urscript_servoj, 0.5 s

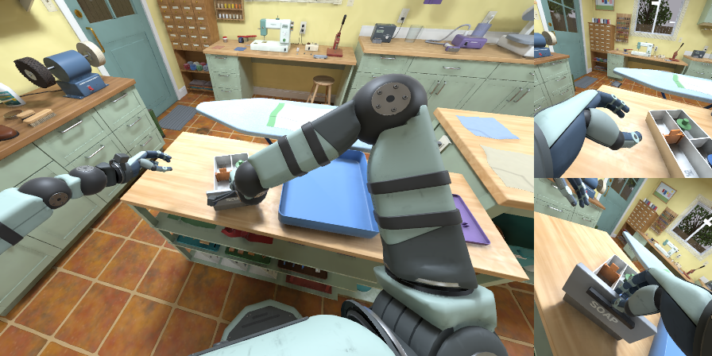R joints 129 8 57 118 55 26 25, 495 4 941, 17 23 -96, 99 -6 16, 7, tips 12 34 104, 18 54 107, 3 54 106, -8 34 55. L joints 106 60 68 94 18 -7 -18, 620 200 989, 14 -80 -58, -98 -17 0, 36, tips 13 -15 105, 20 -64 105, 5 -64 105, -8 -34 56. Torso joints 677. Base. Head -14 49. Camera 130 -17 1407, 63 -16 -76, -24 -97 0
servoj([2.2441, 0.1443, 1.0025, 2.0679, 0.9541, 0.4459, 0.4284]) # right
rq_move(232) # right
set_thumb([0.012, 0.034, 0.104]) # right
set_index([0.018, 0.054, 0.107]) # right
set_middle([0.003, 0.054, 0.106]) # right
set_ring([-0.008, 0.034, 0.055]) # right
servoj([1.8522, 1.0479, 1.1800, 1.6478, 0.3116, -0.1160, -0.3226]) # left
rq_move(140) # left
set_thumb([0.013, -0.015, 0.105]) # left
set_index([0.020, -0.064, 0.105]) # left
set_middle([0.005, -0.064, 0.105]) # left
set_ring([-0.008, -0.034, 0.056]) # left
set_torso([0.677])
set_base([0.000, 0.000, 0.0000])
set_head([-0.2437, 0.8561])

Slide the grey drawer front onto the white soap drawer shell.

servoj([2.2284, 0.0935, 0.9929, 2.0426, 0.9760, 0.4371, 0.4381]) # right
rq_move(255) # right
set_thumb([0.012, 0.047, 0.100]) # right
set_index([0.018, 0.047, 0.104]) # right
set_middle([0.003, 0.048, 0.105]) # right
set_ring([-0.008, 0.034, 0.056]) # right
rq_move(139) # left
set_index([0.020, -0.063, 0.105]) # left
set_base([0.000, 0.000, 0.0001])
set_head([-0.2419, 0.8548])
